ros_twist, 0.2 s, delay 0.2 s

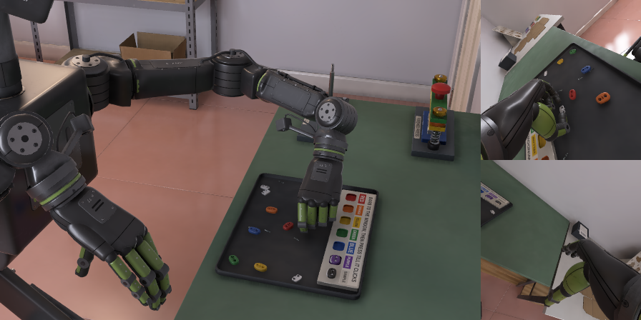R 384 -274 211, 0 0 -100, 100 0 0, 96, tips 15 -12 123, 21 106 124, 4 106 125, -13 107 122, -28 104 102. L 528 189 5, 1 -3 -100, 1 100 -3, 11, tips 17 -29 107, 18 -65 108, 6 -43 74, -10 -40 66, -21 -39 60. Base. Camera 745 -843 789, -28 81 -52, 94 33 0

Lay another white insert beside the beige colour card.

right_twist: {linear: {x: 0.000, y: 0.000, z: 0.000}, angular: {x: 0.00, y: 0.00, z: 0.00}}
right_gripper: {position: 0.096}
right_thumb: {thumb_x: 0.000, thumb_y: 0.000, thumb_z: 0.000}
right_index: {index_x: 0.000, index_y: 0.000, index_z: 0.000}
right_middle: {middle_x: 0.000, middle_y: 0.000, middle_z: 0.000}
right_ring: {ring_x: 0.000, ring_y: 0.000, ring_z: 0.000}
right_little: {little_x: 0.000, little_y: 0.000, little_z: 0.000}
left_twist: {linear: {x: -0.003, y: -0.001, z: -0.004}, angular: {x: 0.00, y: 0.00, z: 0.00}}
left_gripper: {position: 0.011}
left_thumb: {thumb_x: 0.000, thumb_y: 0.000, thumb_z: 0.000}
left_index: {index_x: 0.000, index_y: 0.000, index_z: 0.000}
left_middle: {middle_x: 0.000, middle_y: 0.000, middle_z: 0.000}
left_ring: {ring_x: 0.000, ring_y: 0.000, ring_z: 0.000}
left_little: {little_x: 0.000, little_y: 0.000, little_z: 0.000}
cmd_vel: {linear: {x: 0.000, y: 0.000}, angular: {z: 0.00}}
